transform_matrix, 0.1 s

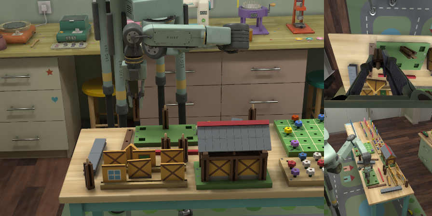R 462 -187 127, 0 -1 -100, 35 94 -1, 21. Base. Camera 2012 -675 831, -85 32 -41, 37 93 -3
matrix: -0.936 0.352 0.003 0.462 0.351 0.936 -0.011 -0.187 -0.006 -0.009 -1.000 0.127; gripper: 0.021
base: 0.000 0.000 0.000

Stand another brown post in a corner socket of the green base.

matrix: -0.930 0.366 0.004 0.462 0.366 0.930 -0.002 -0.168 -0.004 0.000 -1.000 0.108; gripper: 0.009
